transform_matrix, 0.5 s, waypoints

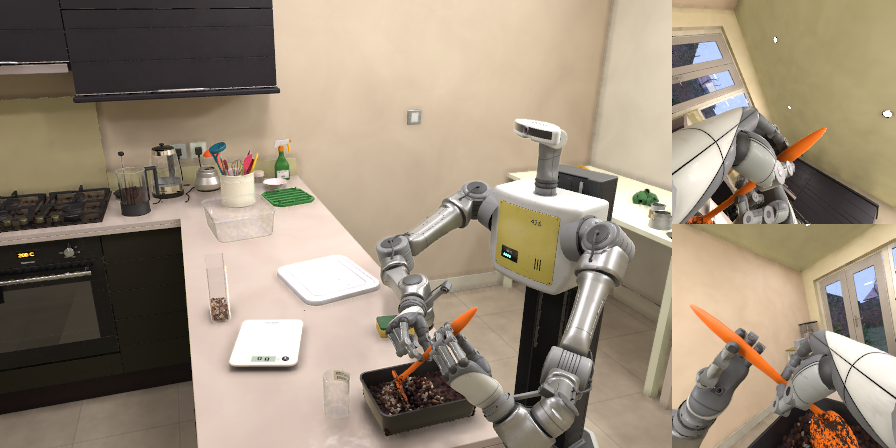R 772 270 141, 22 84 -50, 89 3 45, 0, tips 18 40 122, 19 62 124, 7 49 68, -11 46 60. L 737 309 215, -24 -86 44, -88 0 -48, 7, tips 17 -41 132, 23 -65 134, 6 -64 134, -11 -63 131. Base. Camera 1443 986 791, -51 -79 -34, -84 55 -2
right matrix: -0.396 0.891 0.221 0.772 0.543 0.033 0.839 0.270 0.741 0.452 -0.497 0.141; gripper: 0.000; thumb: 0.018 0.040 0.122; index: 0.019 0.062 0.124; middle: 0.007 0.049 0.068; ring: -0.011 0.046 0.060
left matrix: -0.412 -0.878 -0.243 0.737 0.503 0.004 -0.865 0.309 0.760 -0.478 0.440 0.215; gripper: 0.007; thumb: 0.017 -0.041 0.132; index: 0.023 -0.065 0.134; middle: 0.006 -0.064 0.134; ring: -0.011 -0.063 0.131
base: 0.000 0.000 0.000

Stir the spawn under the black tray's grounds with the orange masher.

right matrix: -0.396 0.891 0.222 0.766 0.543 0.032 0.839 0.300 0.741 0.452 -0.496 0.135; thumb: 0.018 0.053 0.117; index: 0.021 0.049 0.117
left matrix: -0.410 -0.880 -0.240 0.730 0.499 0.004 -0.866 0.339 0.763 -0.475 0.438 0.209; gripper: 0.000; thumb: 0.015 -0.071 0.117; index: 0.022 -0.045 0.126; middle: 0.006 -0.056 0.130; ring: -0.011 -0.056 0.128
